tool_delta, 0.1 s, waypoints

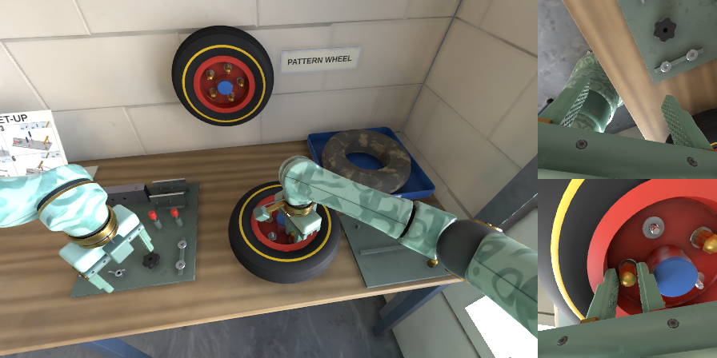R 63 574 343, 1 100 0, -55 0 83, 23. L -276 488 225, 0 100 0, 51 0 86, 87. Base. Head -9 47. Camera 675, 0 73 68, 100 0 0

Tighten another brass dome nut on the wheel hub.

R500500499500500467500 L499500500500501500500 B500500500 E499500
